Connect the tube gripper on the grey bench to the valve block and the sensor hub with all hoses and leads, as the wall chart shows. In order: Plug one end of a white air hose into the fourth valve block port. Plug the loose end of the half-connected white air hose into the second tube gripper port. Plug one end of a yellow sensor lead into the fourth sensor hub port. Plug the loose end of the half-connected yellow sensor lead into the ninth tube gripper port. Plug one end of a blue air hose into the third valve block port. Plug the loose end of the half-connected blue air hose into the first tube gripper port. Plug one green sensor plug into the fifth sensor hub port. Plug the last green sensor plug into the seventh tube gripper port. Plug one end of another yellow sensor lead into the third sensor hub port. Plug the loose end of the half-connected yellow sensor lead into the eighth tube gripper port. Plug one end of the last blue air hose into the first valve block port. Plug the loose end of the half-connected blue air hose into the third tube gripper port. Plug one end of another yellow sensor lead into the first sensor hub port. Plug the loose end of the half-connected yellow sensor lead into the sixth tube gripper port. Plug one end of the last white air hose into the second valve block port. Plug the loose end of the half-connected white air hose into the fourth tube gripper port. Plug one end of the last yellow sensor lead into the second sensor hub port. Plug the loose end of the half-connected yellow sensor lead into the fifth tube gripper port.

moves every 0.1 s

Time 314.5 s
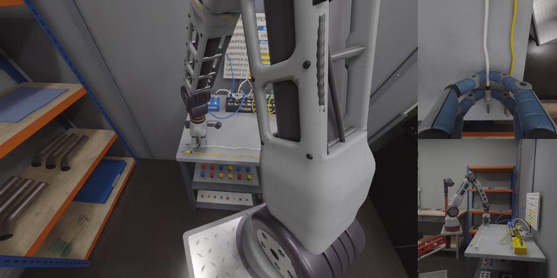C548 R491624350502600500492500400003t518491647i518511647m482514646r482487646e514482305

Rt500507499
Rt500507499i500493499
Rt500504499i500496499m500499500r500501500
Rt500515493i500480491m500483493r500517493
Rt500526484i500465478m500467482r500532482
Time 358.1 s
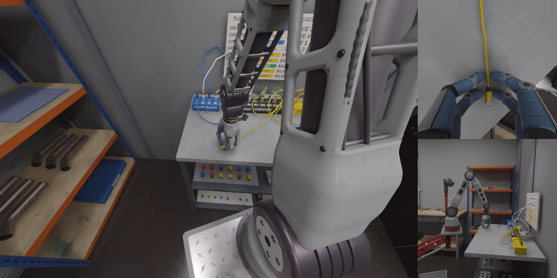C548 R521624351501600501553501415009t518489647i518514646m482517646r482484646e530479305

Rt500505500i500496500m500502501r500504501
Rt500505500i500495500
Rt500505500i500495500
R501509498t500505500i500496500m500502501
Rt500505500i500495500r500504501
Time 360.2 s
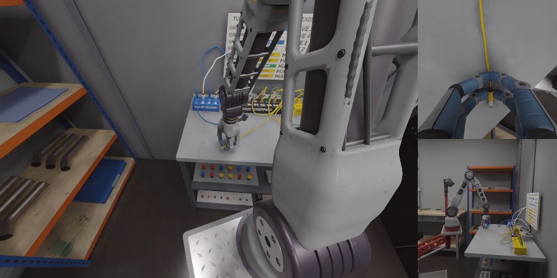C548 R521624351502600502553501415000t518498646i518508645m482517644r482494644e530478304

R509480500503502500500
R517470502507505501500
R527462507513505502500
R534457513519503502500
R537457521525499500500
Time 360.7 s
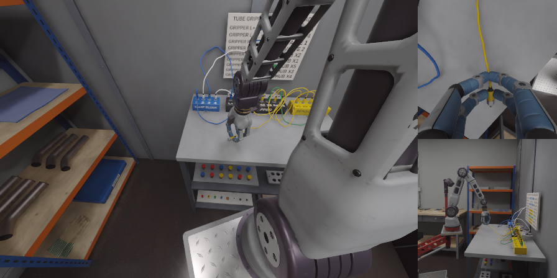C548 R531608354500598520548517414000t518498646i518508645m482517644r482495644e537471285

R537461528528496498500
R536467533529492494500
R534472537528490491500
R531478540527489487500
R531481542526488485500
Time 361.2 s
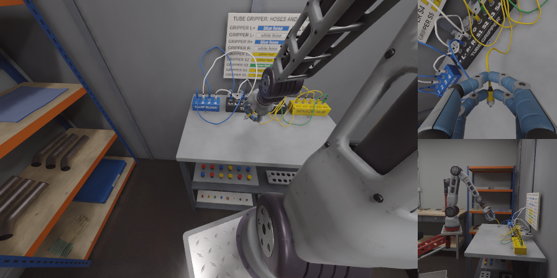C548 R548591373503577563563548438000t518498646i518508645m482517644r482495644e541469274

R529486543524488482500
R525491544523488481500
R522496544522489480500
R520499543522490479500
R517503542522491478500
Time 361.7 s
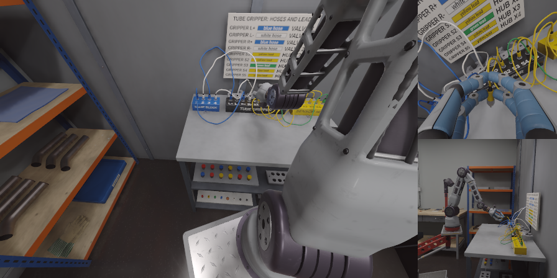C548 R562586396508544589587540472000t518498646i518508645m482517644r482494644e547475295

R514507542522492477500
R512512542521493476500
R510515540521495477500
R507519535519496480500
R504521529516498484500
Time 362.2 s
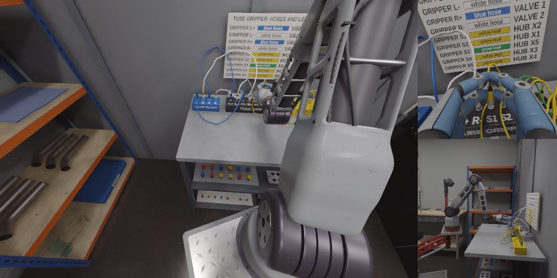C548 R568590416508507599599508492000t518498646i518508645m482517644r482494644e557495327

R502521522510499491500
R501519516
R500511508501499499500
R499505503
hold
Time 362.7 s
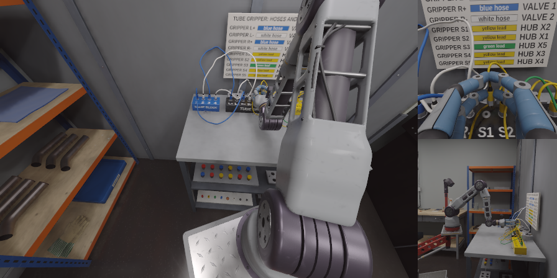C548 R569597423507497600600500493000t518498646i518508645m482517644r482494644e559506338

hold
hold
R498505499502500501500
R497509499503500502500
R497512500
R498510500
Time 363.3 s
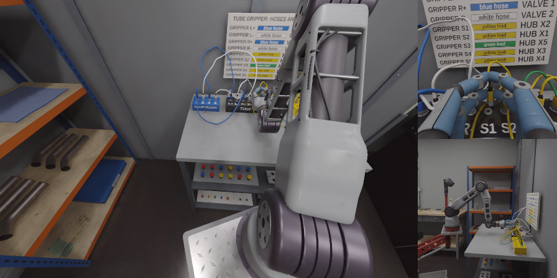C548 R568599423507495600600502493000t518498646i518508645m482517644r482494644e559510341

R499509501
R499506501
R499503501
R498502501
R498502502
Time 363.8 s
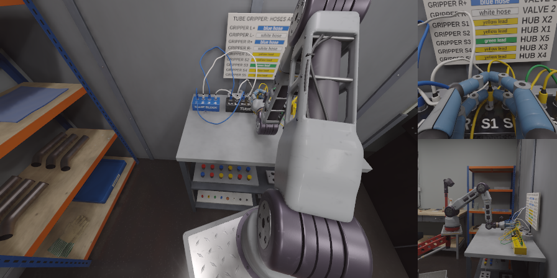C548 R567602423507495600600502493000t518498646i518508645m482517644r482494644e559512343

R498502502
R499502502
R499503501
hold
hold
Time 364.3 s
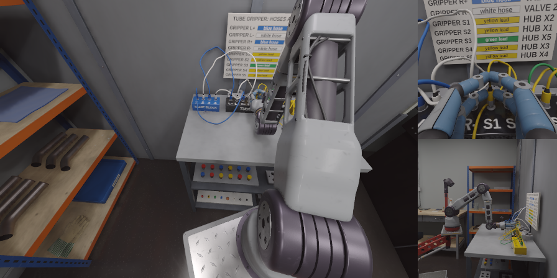C548 R566603424507495600600502493000t518498646i518508645m482517644r482494644e559513344

hold
R500499500
R500498500
R502497499
R503498498
R504499496
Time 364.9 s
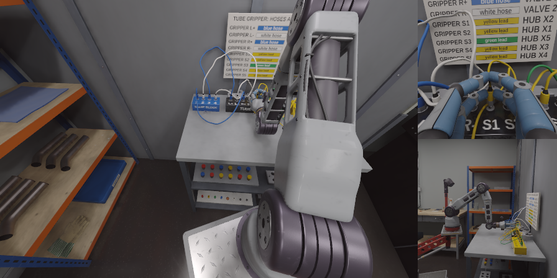C548 R567602424507495600600502493000t518498646i518508645m482517644r482494644e559512343

R504500496
hold
hold
hold
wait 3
R500499500
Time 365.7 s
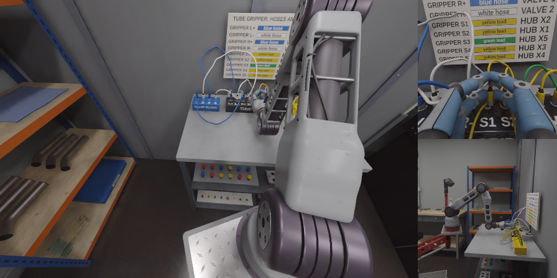C548 R568602423507495600600502493000t518498646i518508645m482517644r482494644e560512343

R500497500
R500495499
R499493498
R499493497
R499496495
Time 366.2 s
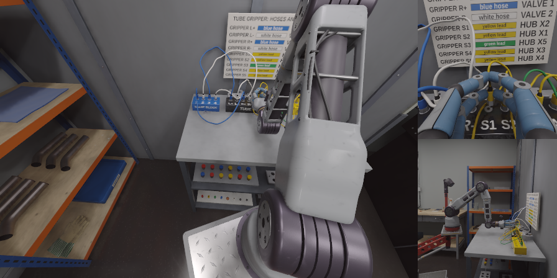C548 R568599422507495600600502493000t518498646i518508645m482517644r482494644e559510341

R500500494
R500504495
R500507498
R500507500
R500505501
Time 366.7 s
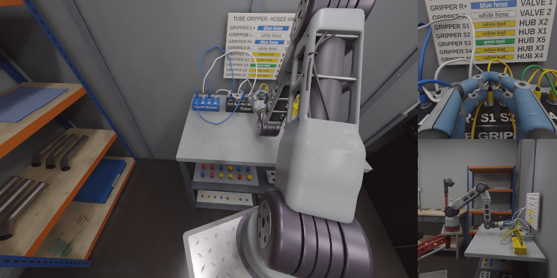C548 R568602420507495600600502493000t518498646i518508645m482517644r482494644e560511342

hold
hold
hold
R500500502
R500501504
R500501506
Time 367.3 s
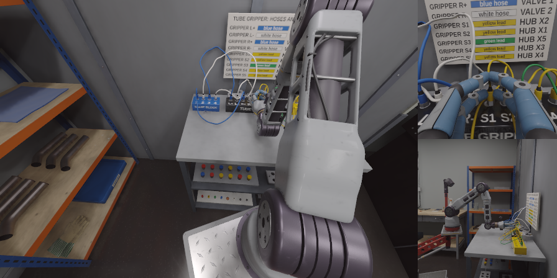C548 R568602421507495600600502493000t518498646i518508645m482517644r482494644e560512343

R499500506
R498500505
R497501504
R497501504
R498502503
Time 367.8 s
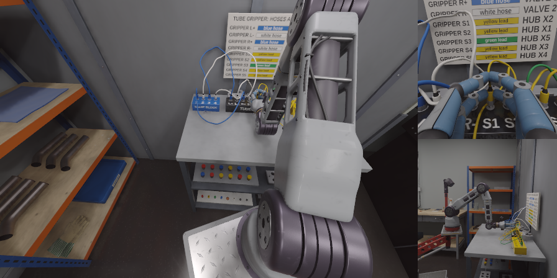C548 R567602424507495600600502494000t518498646i518508645m482517644r482494644e559513344

hold
R500503501
hold
R500502500
hold
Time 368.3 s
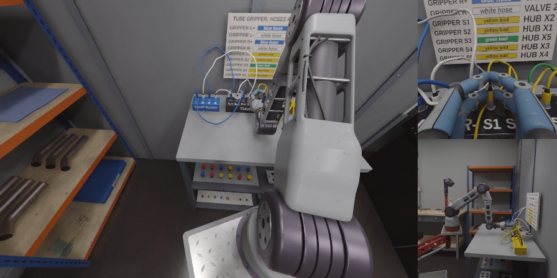C548 R566603424507495600600502493000t518498646i518508645m482517644r482494644e559513344

hold
R500498500
R500494500
R500491495499500500500
R500492490496500501500
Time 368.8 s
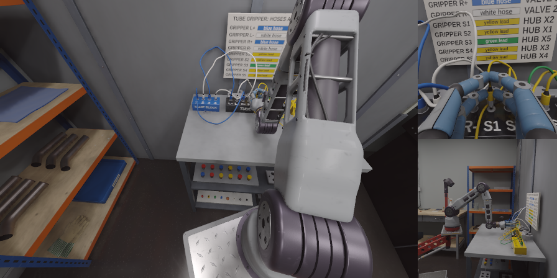C548 R566601423507495600600502493000t518498646i518508645m482517644r482494644e558511343

R501494485491502501500
R502497482487504500500
R501500480484505500500
R502505481483506501500
R502511485483506502500
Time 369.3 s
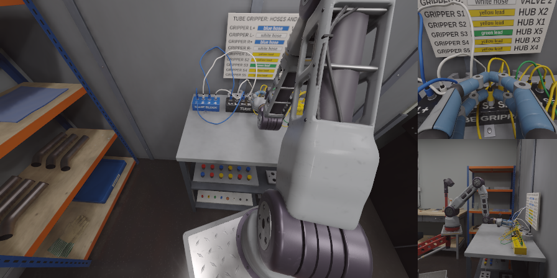C548 R567601414513518598599501486000t518498646i518508645m482517644r482494644e555498332

R503517489482505502500
R503520492481503503500
R503521493481502503500
R503520492482501503500
R503518490482501503500
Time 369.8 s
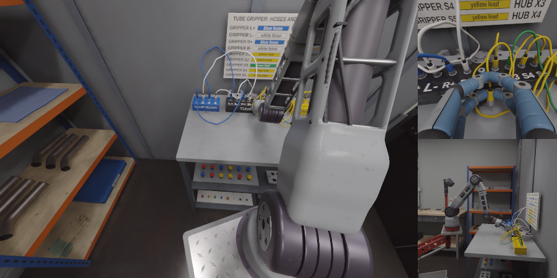C548 R569612409517548586598500481000t518498646i518508645m482517644r482494644e553492325

R504512485482501504500
R504508481483502504500
R505504479486502503500
R504503482489501502500
R503500489494501501500
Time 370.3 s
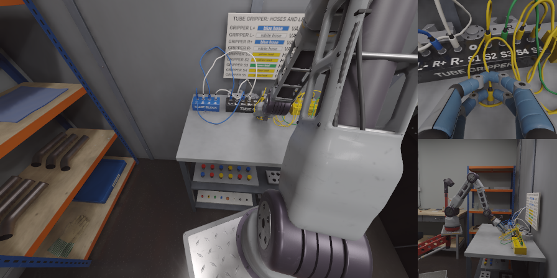C548 R571617400515569571598501478000t518498646i518508645m482517644r482494644e553487318

hold
R500500500499500500500
hold
hold
hold
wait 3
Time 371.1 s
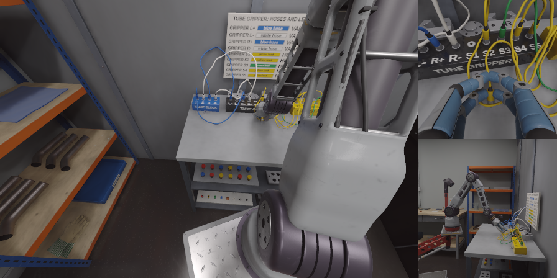C548 R571617399515571569598500478000t518498646i518508645m482517644r482494644e553486317

R503501491496501501500
R505502482492502502500
R508502475491503502500
R509503474491503502500
R511501474492504502500
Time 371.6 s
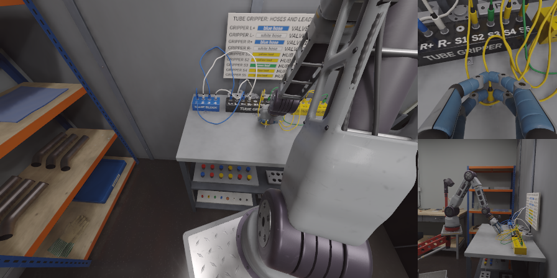C548 R574618388515580559597500474000t518498646i518508645m482517644r482494644e554483312

R511501477494504502500
R509501482496503501500
R507502487497502501500
R504501493
R502500497499501500500
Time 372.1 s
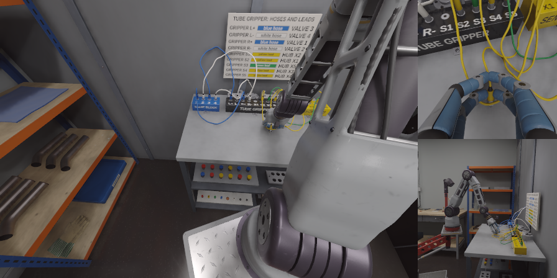C548 R578618381516583554595501470000t518498646i518508645m482517644r482494644e556481308

hold
hold
hold
R501500494498500500500
R502500488497501501500
R502500486496502501500
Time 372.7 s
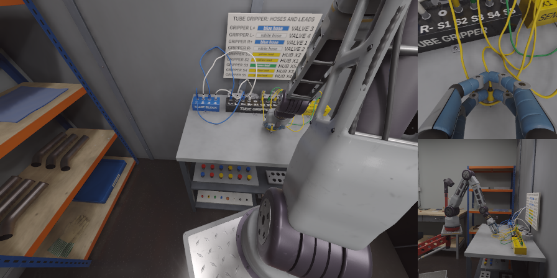C548 R578618379516584552595500469000t518498646i518508645m482517644r482494644e555480307

R501501488496501501500
R500501493
hold
hold
hold
hold
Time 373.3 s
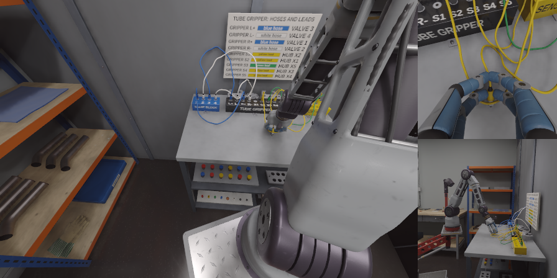C548 R579619376516586549595500468000t518498646i518508645m482517644r482494644e555480305

R501500505503500499500
R502499512506500498500
R502498519509499498500
R501496525511499497500
R499496529512498496500
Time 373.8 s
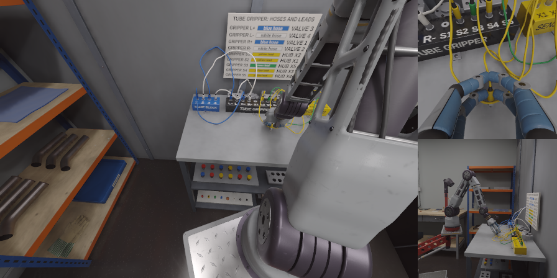C548 R580617385519578560595501469000t518498646i518508645m482517644r482494644e556482309

R496497530513498496500
R494496528514497496500
R492494525515497496500
R492490520514497496500
R493489515512498497500
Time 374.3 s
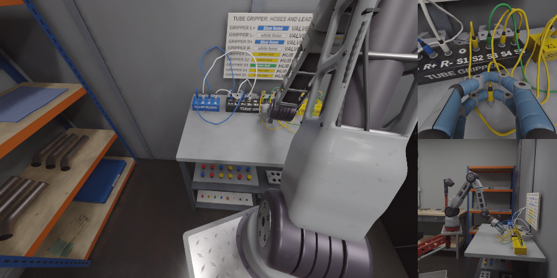C548 R576614398520560577597500474000t518498646i518508645m482517644r482494644e556487317

R496491508508499498500
R498497503
hold
hold
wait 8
R499493501502499499500
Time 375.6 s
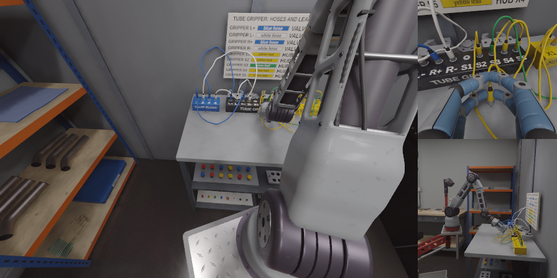C548 R575612399521556580597500475000t518498646i518508645m482517644r482494644e555487319

R498485503504499499500
R495475504508498498500
R491469506511498498500
R486468509515497497500
R484473514517496496500
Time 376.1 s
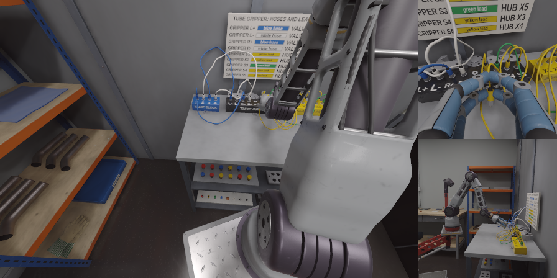C548 R572599402520542588598501478000t518498646i518508645m482517644r482494644e552484314

R484481519519495496500
R487486523520494497500
R491494527520494498500
R495500529518494498500
R498507528516494499500
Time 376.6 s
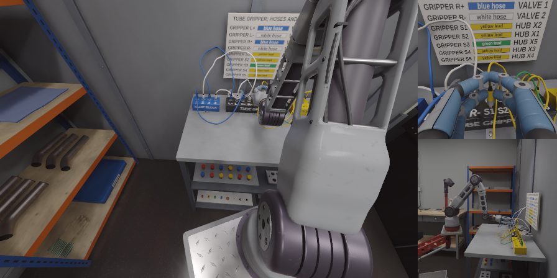C548 R566592415512511599599501488000t518498646i518508645m482517644r482494644e554494328

R500509524514495500500
R501511519510497500500
R501510514506498500500
R501507509503499500500
R500505504502499500500
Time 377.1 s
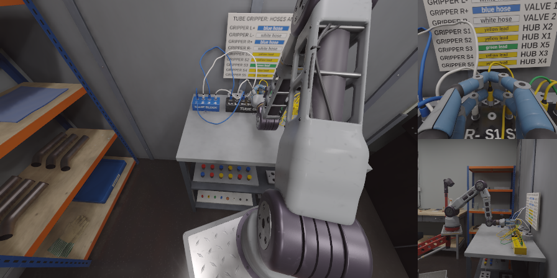C548 R566596424507495600600503493000t518499646i518508645m482517644r482494644e557507340

R500502501
hold
hold
hold
R501503499501501499500
R501506499
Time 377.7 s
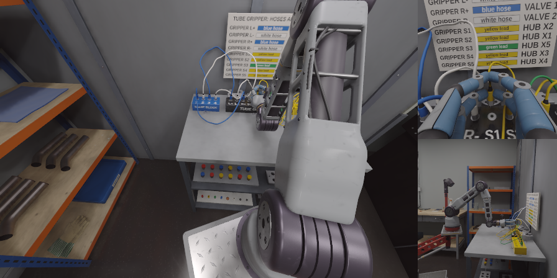C548 R566597424507494600600502493000t518499646i518508645m482517644r482494644e558509341

R501510499501500499500
R500512499
R500512500
R500508501
R500507500
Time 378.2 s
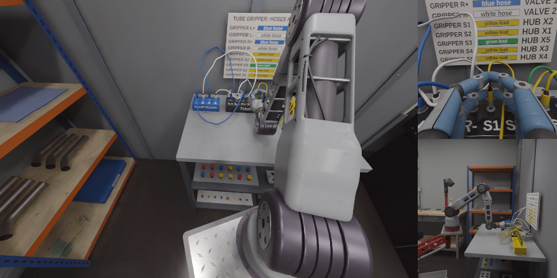C548 R566602424507493600600501493000t518499646i518508645m482517644r482494644e559514344

R500508500
R500510500
R500512500
R500513500
R500513500
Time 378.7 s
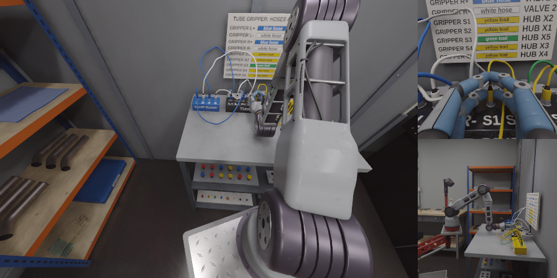C548 R566605424507492599600501493000t518499646i518508645m482517644r482494644e559517347

R500510500
R500510500
hold
hold
R500506500
R500502500
